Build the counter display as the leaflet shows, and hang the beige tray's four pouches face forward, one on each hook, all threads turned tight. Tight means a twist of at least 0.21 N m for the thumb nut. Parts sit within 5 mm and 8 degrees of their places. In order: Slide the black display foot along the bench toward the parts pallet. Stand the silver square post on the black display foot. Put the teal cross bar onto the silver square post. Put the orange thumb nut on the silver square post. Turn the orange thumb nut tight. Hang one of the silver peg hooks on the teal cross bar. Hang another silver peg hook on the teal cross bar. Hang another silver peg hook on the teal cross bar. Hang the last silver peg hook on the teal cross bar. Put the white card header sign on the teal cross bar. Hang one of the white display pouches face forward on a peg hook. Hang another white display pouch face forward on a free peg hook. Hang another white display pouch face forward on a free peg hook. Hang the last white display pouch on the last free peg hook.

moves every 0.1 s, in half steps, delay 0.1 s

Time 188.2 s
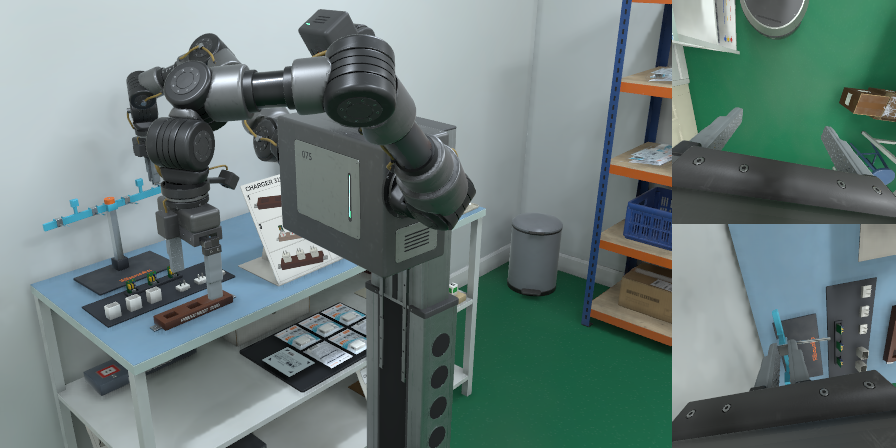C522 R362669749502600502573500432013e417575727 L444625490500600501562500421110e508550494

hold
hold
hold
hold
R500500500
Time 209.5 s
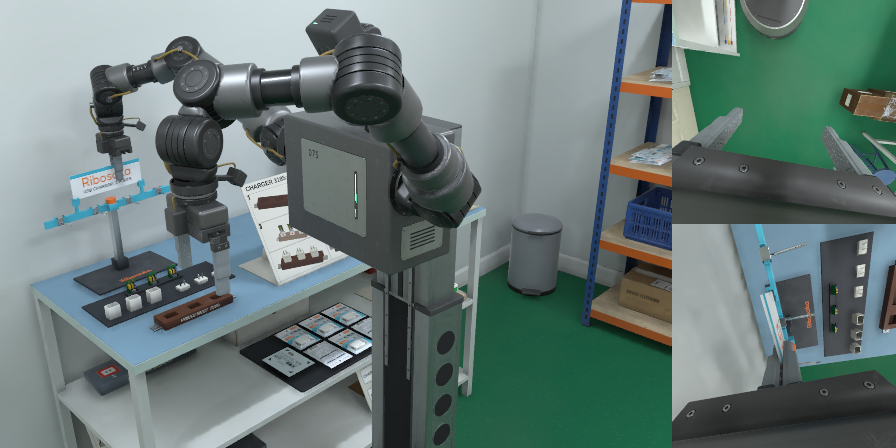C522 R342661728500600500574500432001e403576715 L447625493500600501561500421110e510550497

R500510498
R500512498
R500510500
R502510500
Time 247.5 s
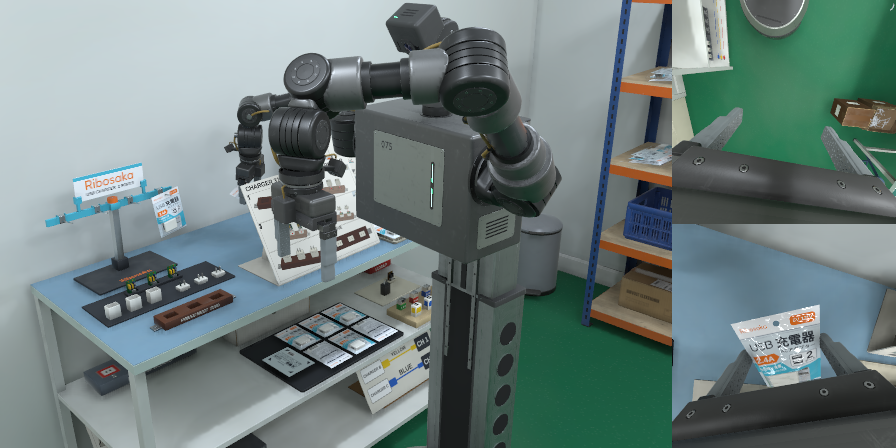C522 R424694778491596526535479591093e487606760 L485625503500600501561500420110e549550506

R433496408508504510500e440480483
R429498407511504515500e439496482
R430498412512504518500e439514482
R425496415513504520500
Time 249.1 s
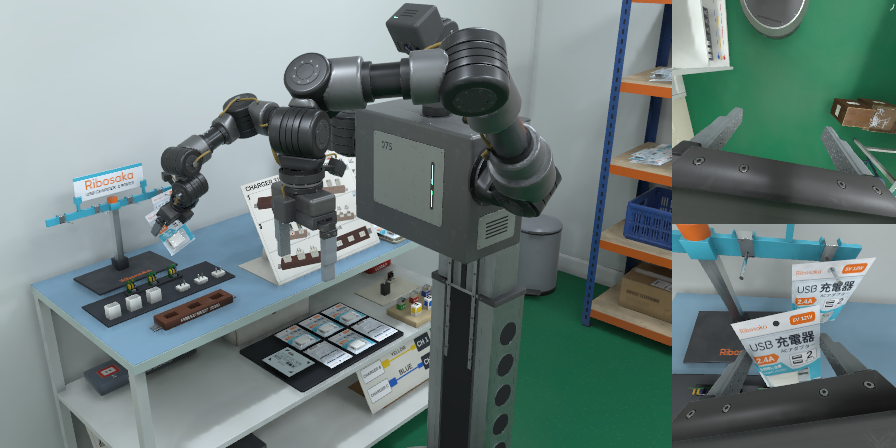C522 R371692719450566556559478578093e432615724 L486625503500600501561500420110e549550506

R420500424514502526500e430510387
R415494422513502528500
R419496423512502526500
R416496425512502526500
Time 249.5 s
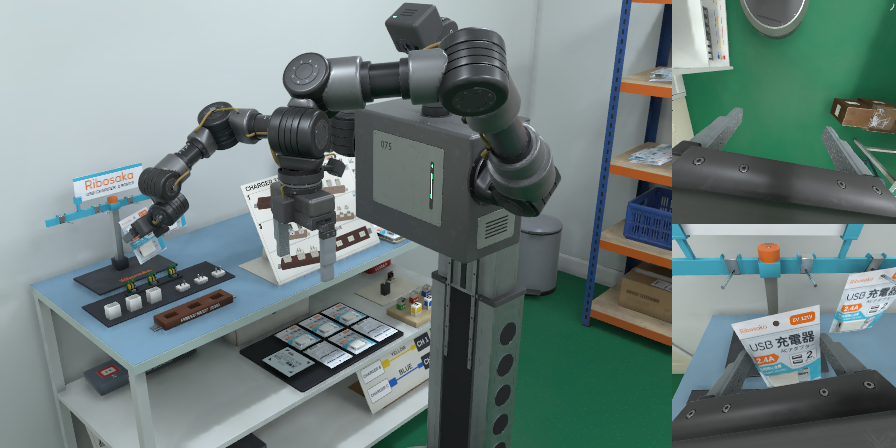C522 R355691703440550562564483575093e420618700 L485625503500600501561500421110e549550505

R414496426512502526500
R411494428512500526500
R412492434511498523500
R415490443509498521500
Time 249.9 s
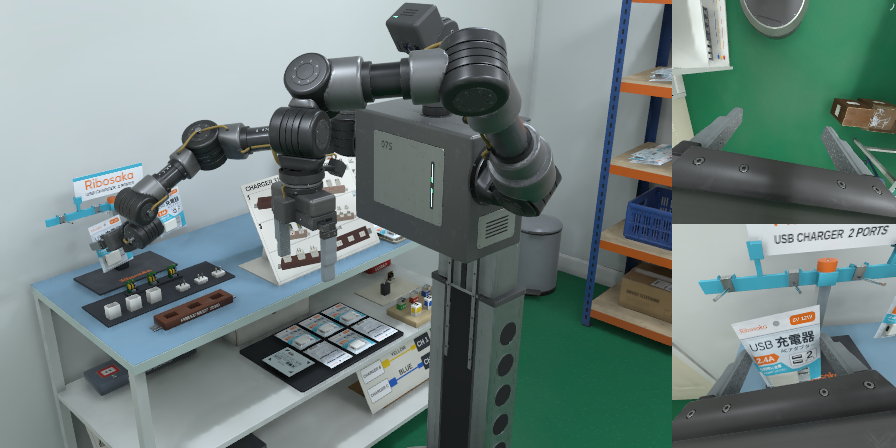C522 R337690688433534566567488573093e415625677 L485625503500600501561500420110e549550505

R429492461506498516500
R444492475503498511500
R469496492
hold
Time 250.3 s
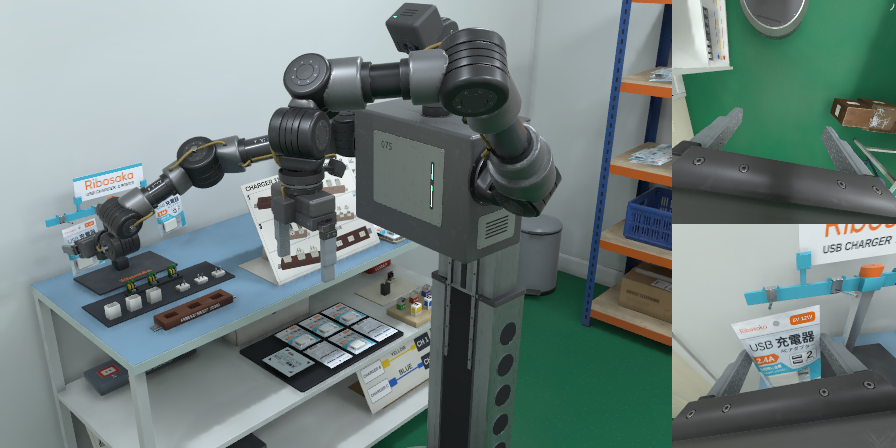C522 R325688682430526567567492573093e415630664 L485625503500600501561500420110e549550505

R501502502500500498500
hold
hold
hold
R500500502
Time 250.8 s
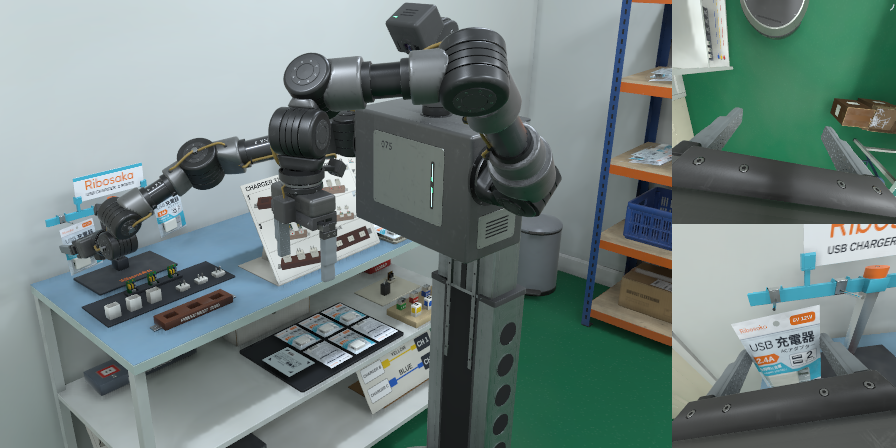C522 R325688682430526567567492574093e415630664 L485625503500600501561500420110e549550505

R497496505502500500500
R494494509502500499500
R492492508502500499500
R492492506502500499500
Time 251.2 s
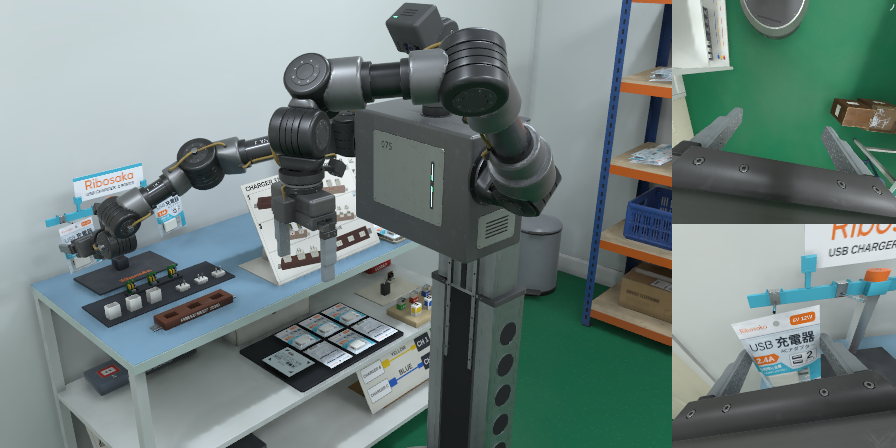C522 R324687683430526567567490573093e415630664 L485625503500600501561500420110e549550505

R494492507504500499500
R494494507
R494496509
R492498508
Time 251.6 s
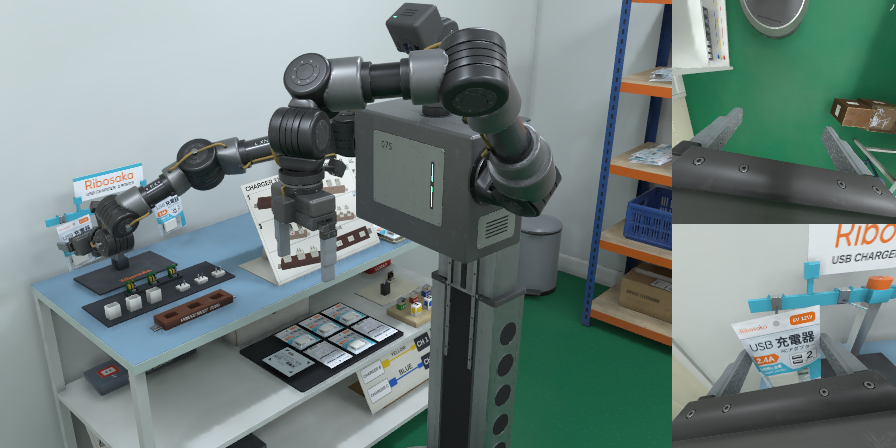C522 R322686684431525568567488573093e415631663 L485625503500600501561500420110e549550505

R492500508
R492502508
R492502508
R492502506500498500500
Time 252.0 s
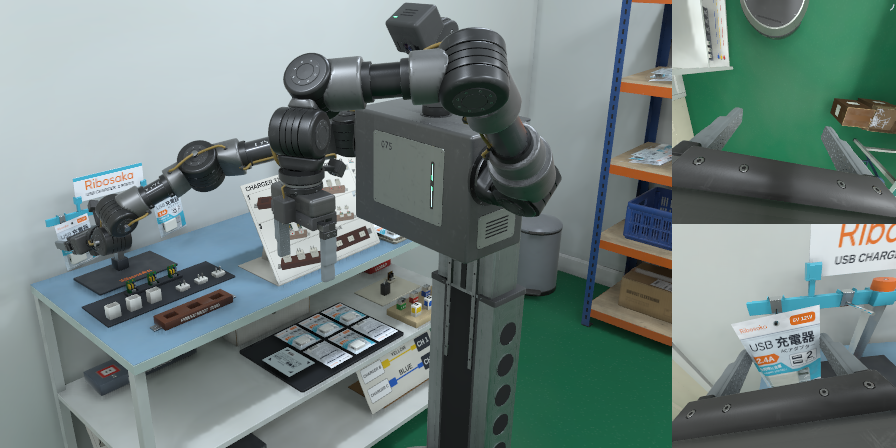C522 R320686686431525568567488573093e415632663 L485625503500600501561500420110e549550505

R493502504
R493504502
R494504500
R494504500
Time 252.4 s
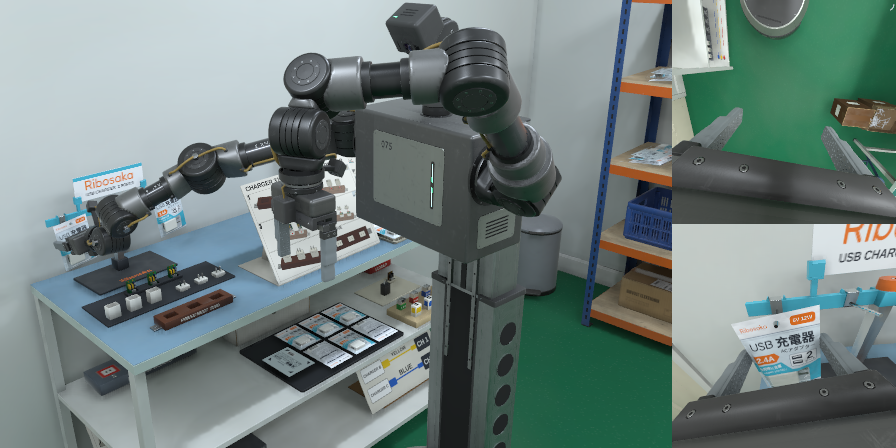C522 R319687687430525567567488574093e416633662 L485625503500600501561500420110e549550505

R494504500
R496504501
hold
hold
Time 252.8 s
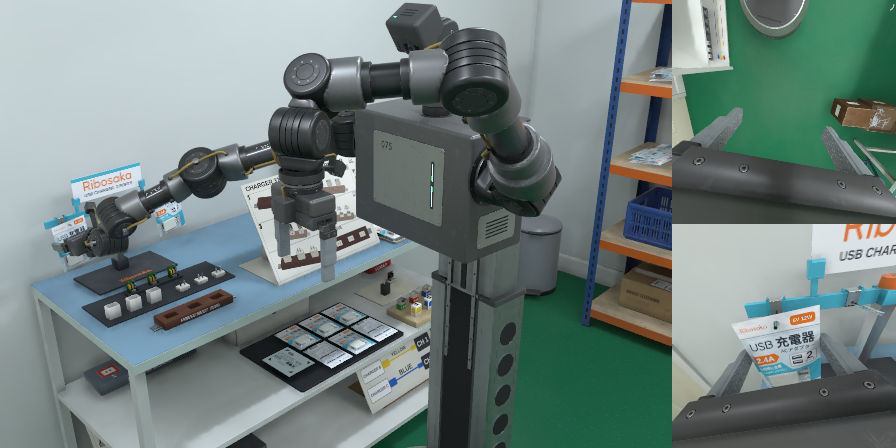C522 R318688687430525567567489574093e416635660 L485625503500600501561500420110e549550505

R500500500
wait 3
R500500500500500500513
hold
hold
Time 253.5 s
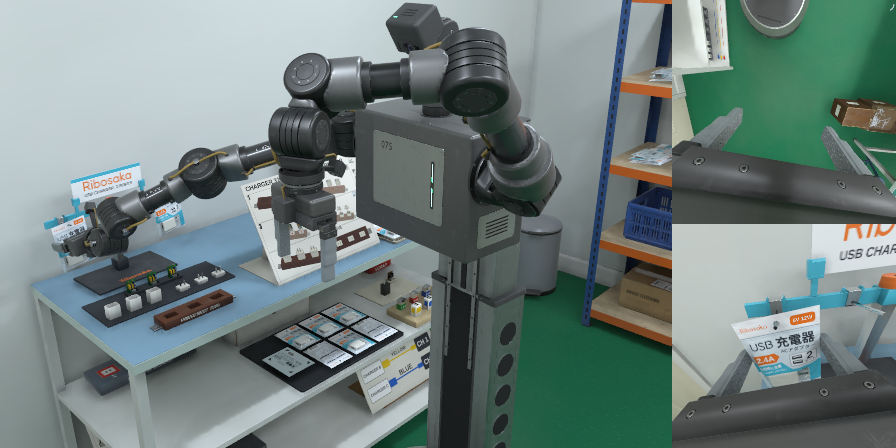C522 R318688687430525567567489574093e416635660 L485625503500600501561500420110e549550505

hold
hold
hold
R505496497500500500493
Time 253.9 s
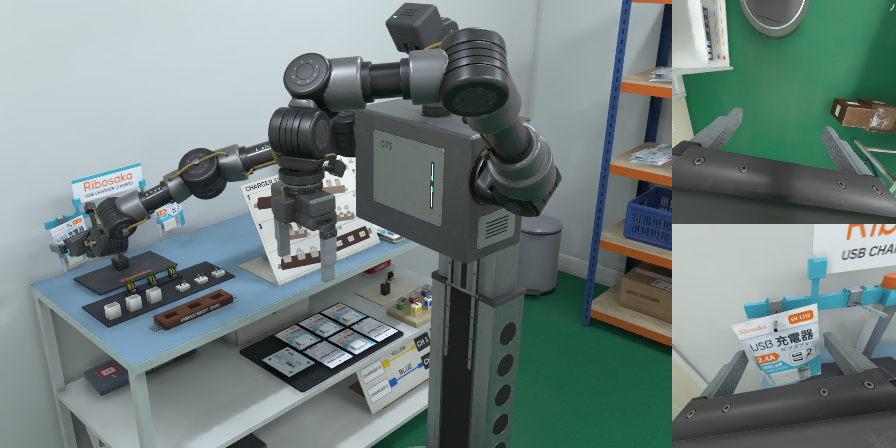C522 R318688687430525567567489574106e416635660 L485625503500600501561500420110e549550505

R511488488
R515476483
R509464488500502500493
R501462494
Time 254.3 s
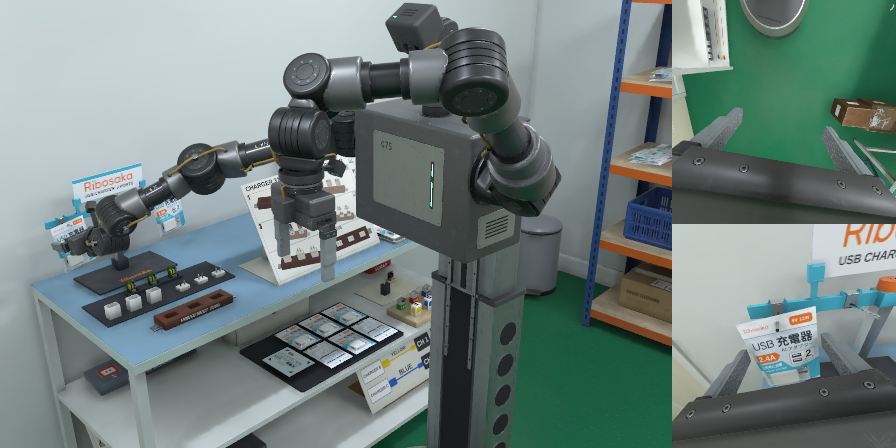C522 R320685685430525567567488574092e415630662 L485625503500600501561500420110e549550505

R498476500500500500493
R500492500
R501500502500500500493
R500500500
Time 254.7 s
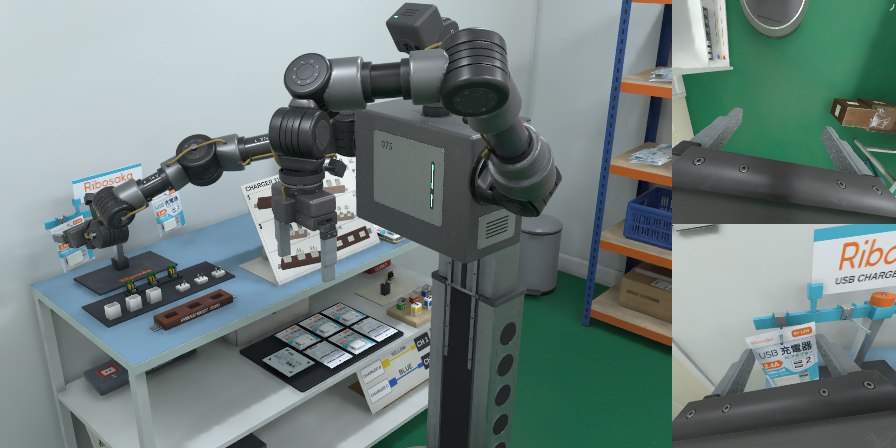C522 R320681684430525567567488574078e415628664 L485625503500600501561500420110e549550505

R500500500500500500493
hold
R500500500500500500493
hold
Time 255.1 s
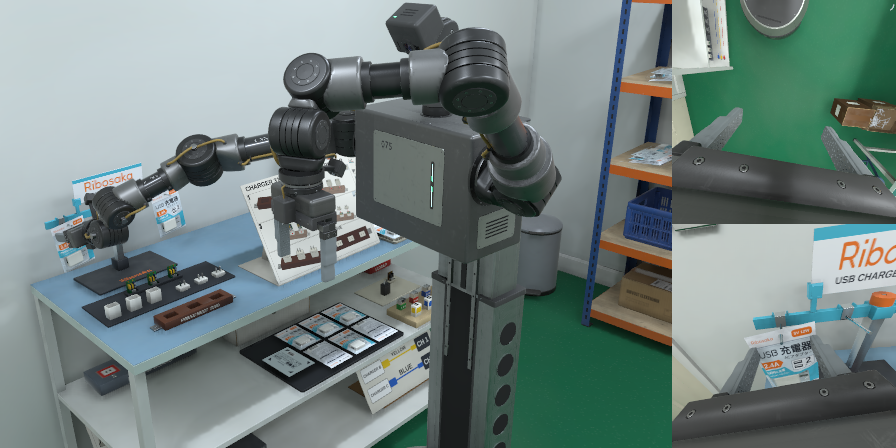C522 R320681684430525567567489574064e415628663 L485625503500600501561500420110e549550505

R500500500500500500493
hold
R500498502
R497492505
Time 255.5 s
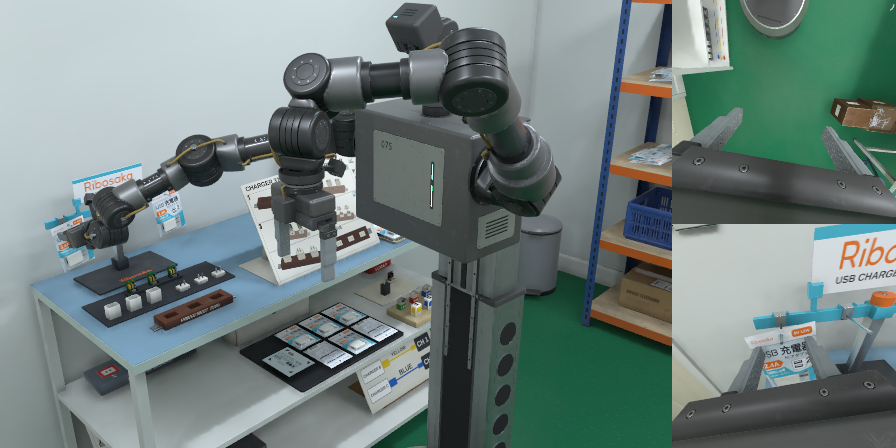C522 R319681684430525567567488574057e415628663 L485625503500600501561500420110e549550505

R492490506
R492494506
R495498505
R497500505
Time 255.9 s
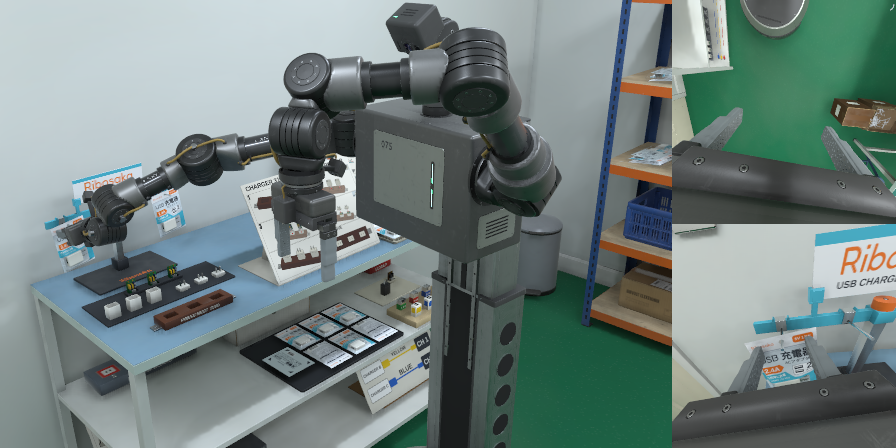C522 R318680685430525567567489574057e415628663 L485625503500600501561500420110e549550505

R497500505
R497500503
R497500503
hold
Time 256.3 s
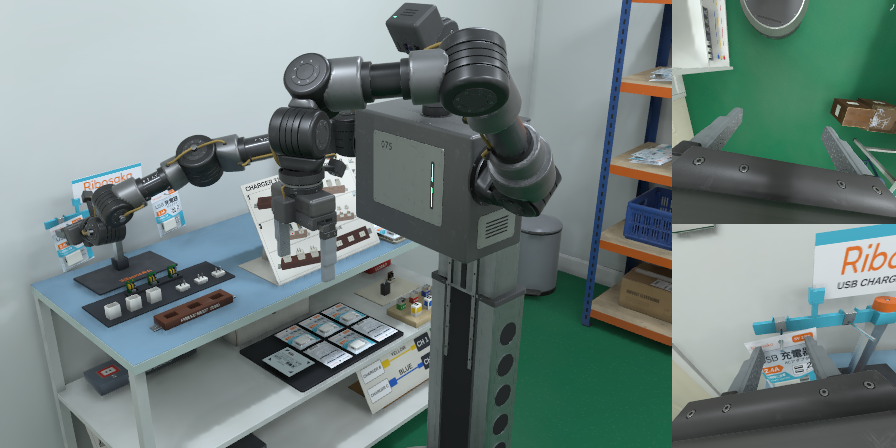C522 R317680686430525567567489573057e415628663 L485625503500600501561500420110e549550505

R498502501
R498500501
R498500501
hold
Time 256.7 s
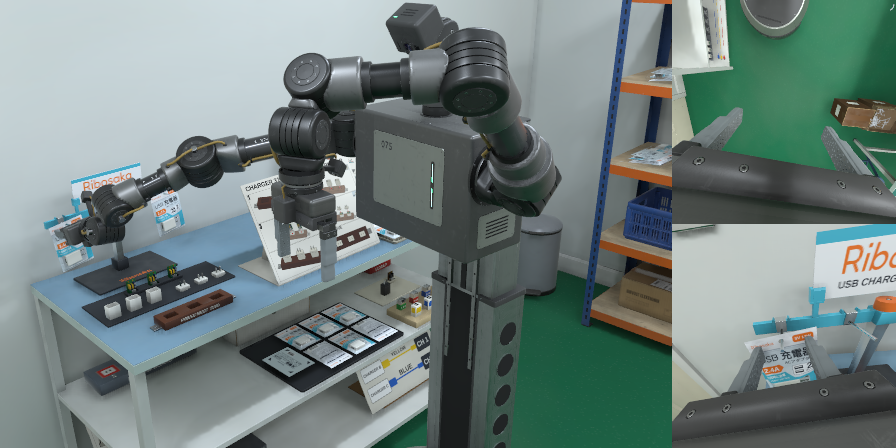C522 R317680687430525567567488574057e415629663 L485625503500600501561500420110e549550505

R505500497
R519498482
R539494469499502498500
R559486462496502493500
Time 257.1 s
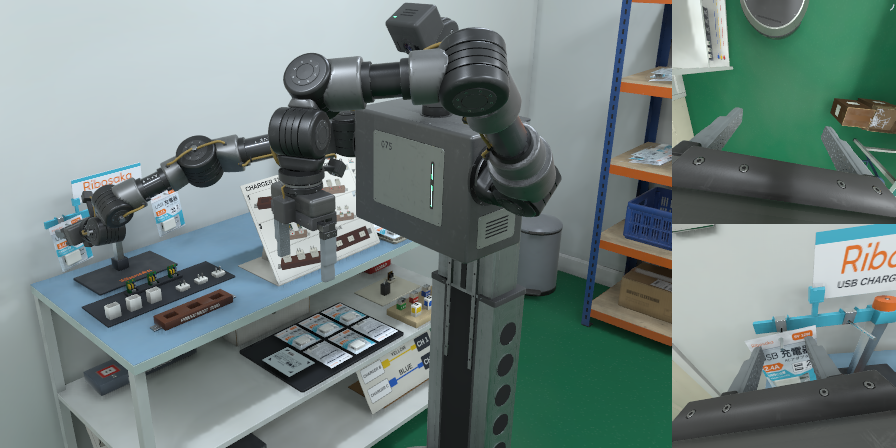C522 R319680685430525567567488574057e414626664 L485625503500600501561500420110e549550505

R571478467494502484505
R574470486490500475500e497442551
R569470505487500470516e502440558
R561470520484500467500e504426557
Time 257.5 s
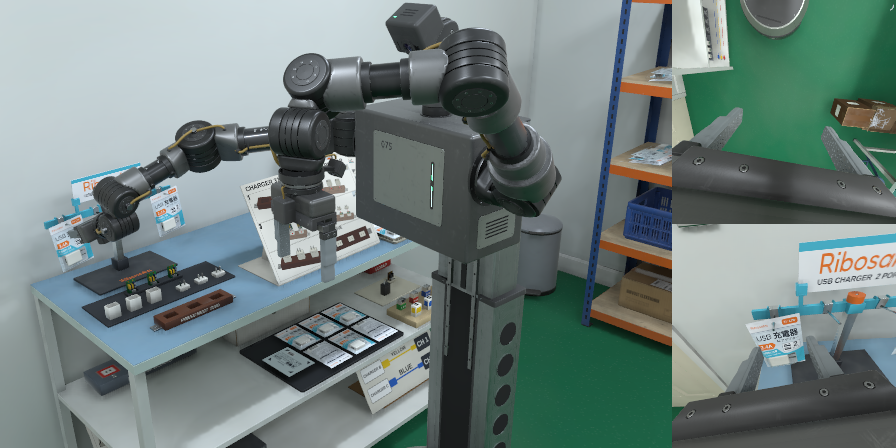C522 R333676680434537566565484574069e414616674 L485625503500600501561500420110e549550505

R555474527482500464513e506418549
R550476531485500463500e514424551
R547476533484500465507e517434554
R547478535482498464500e520446559
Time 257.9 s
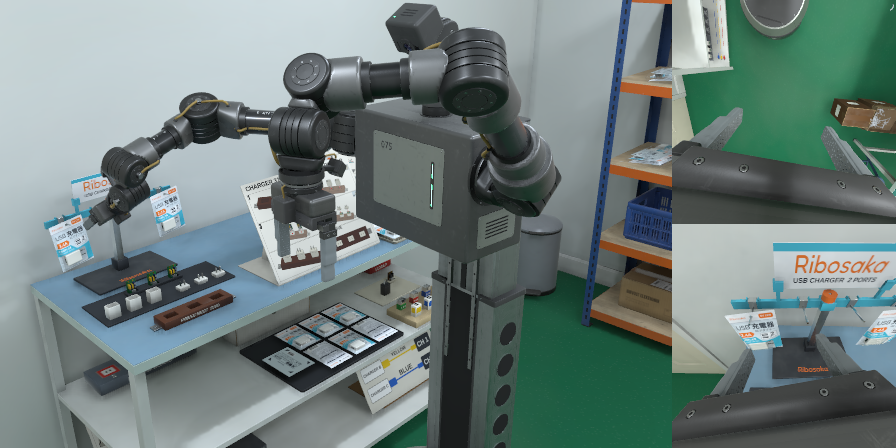C522 R343671685445558560559477577092e416601685 L485625503500600501561500420110e549550505

R544478536480498466506e524448560
R543478540480496466500e527458563
R541474542482496466500e529460557
R540474543481494468500e526468552
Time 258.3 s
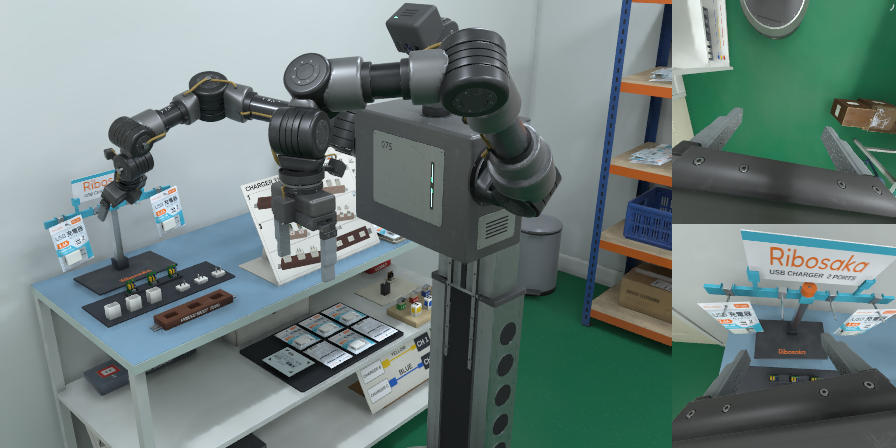C522 R352666693459576550551474582099e421592698 L485625503500600501561500420110e549550506

R535476540483496471500e526472544
R529482532485496478500e519480532
R519486521491498485500e513482516
R510492511496498493500
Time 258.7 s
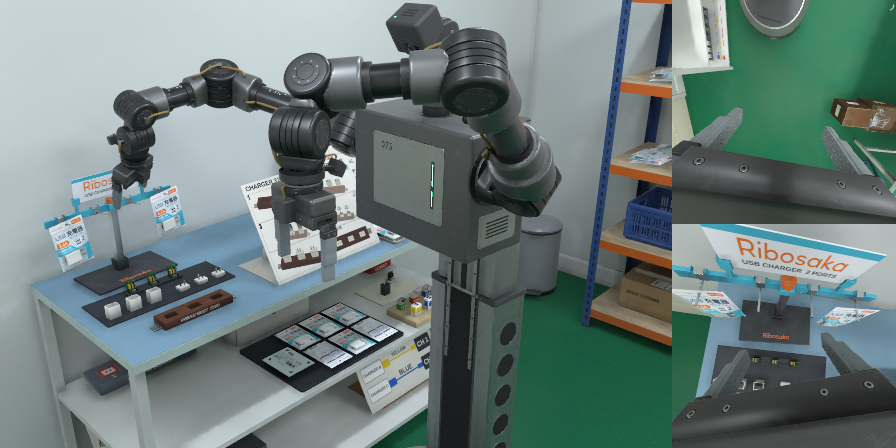C522 R358662700473587540544474586099e425587705 L486625503500600501561500420110e549550505

hold
R500500500
hold
hold
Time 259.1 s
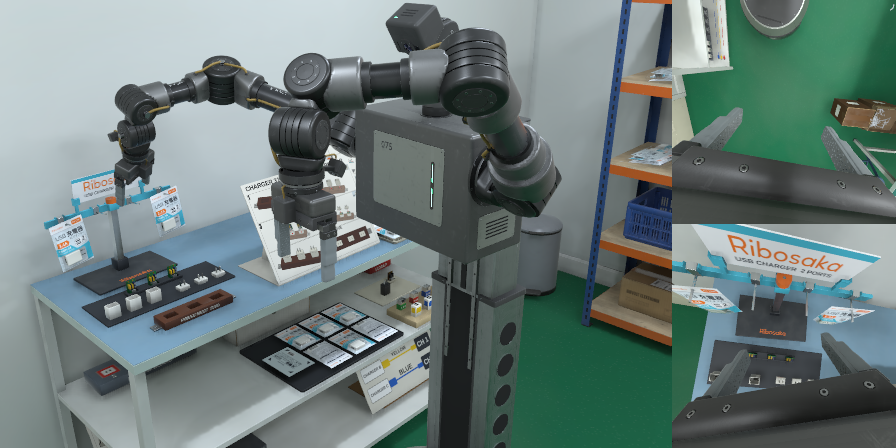C522 R359662701474588539543474587099e425587705 L485625503500600501561500420110e549550505

B500500496
B500500486
B500500471
R501500504 L497500503 B500500458
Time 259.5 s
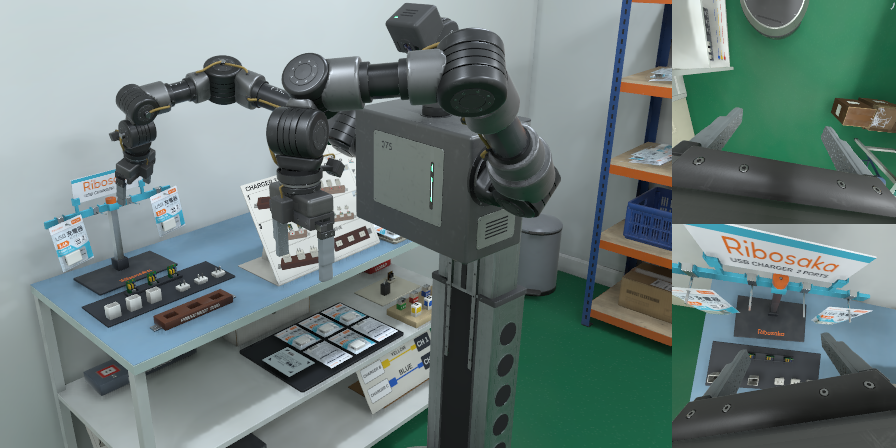C522 R361661706475588540545474585099e428587710 L483625504500600501559501419110e544550506

R500502508 L496498507 B500500446
R500502506500502500500 B500500437
R501502504 B500500430
B500500425
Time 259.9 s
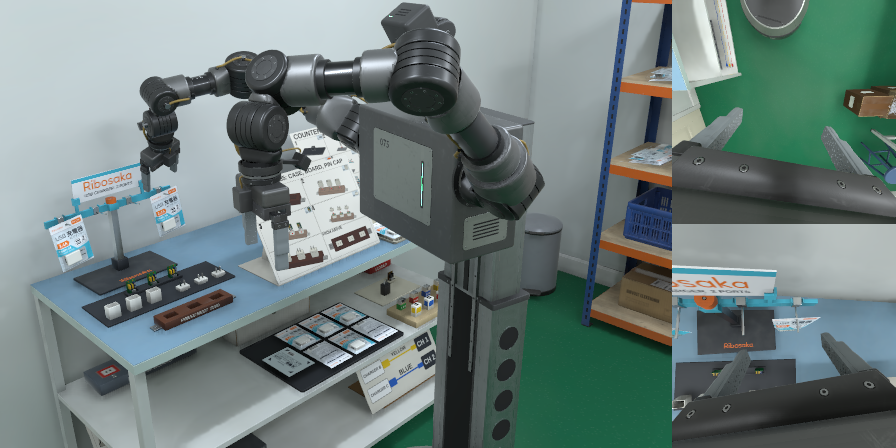C522 R377662738483588544559474577099e445587732 L463625520500600501545500410110e523550511

R504498501 B500500423
L500500500 B500500422
B500500425
B500500431
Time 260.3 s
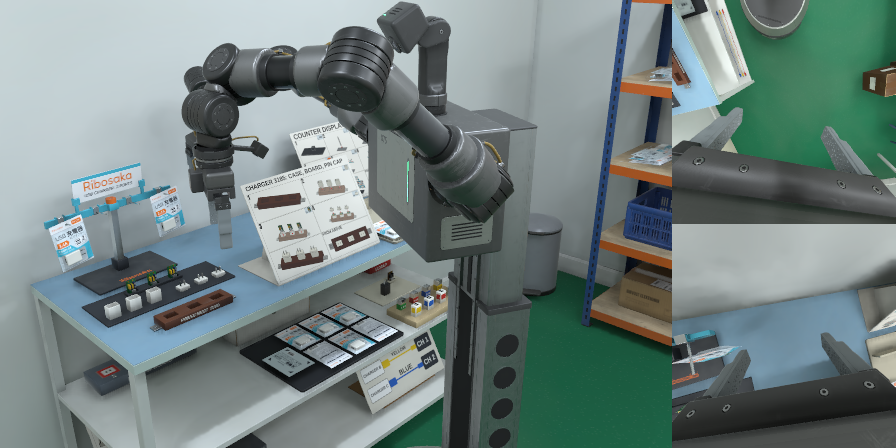C522 R407662777493588547574474561099e472587756 L442625545500600501523500403110e498550523

B500500439
R499498496 B500500449
L501500494 B500500461
R497498495 L501500494 B500500474
